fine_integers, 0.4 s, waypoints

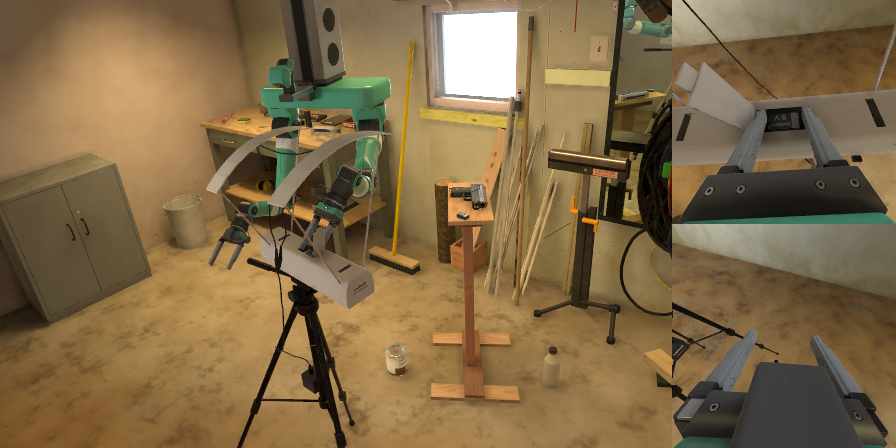R 534 -200 949, 84 0 -54, 0 -100 0, 80. L 643 311 1160, 69 -25 -67, -30 -95 4, 52. Base. Camera 1711 1140 1878, -75 -51 -43, -50 85 -13
53436,-19956,94939,27570,1,15062,8000,64264,31111,116033,27099,-4004,11836,5173,0,0,0

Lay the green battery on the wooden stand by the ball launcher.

53472,-19958,94839,27570,1,15061,8000,64264,31111,115033,27098,-4002,11834,5173,2,-40,3
